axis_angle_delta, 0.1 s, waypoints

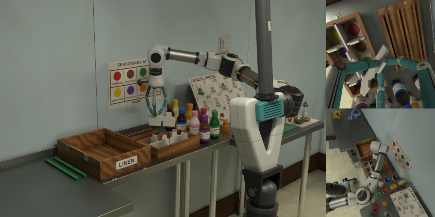R 653 7 984, 11 -8 -99, 69 -71 13, 10, tips 0 -6 199, 11 8 199, -11 8 199. Base. Camera -880 1228 1555, 74 -61 -27, -64 -77 1

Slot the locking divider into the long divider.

position: -2.1 -0.8 0.0; rotation: -0.01 0.01 -1.00 16.5; gripper: 0.0; thumb: 0.0 1.3 -0.5; index: -0.2 -1.0 -0.2; middle: 0.1 -0.9 -0.2
base: 0.0 0.0 0.0
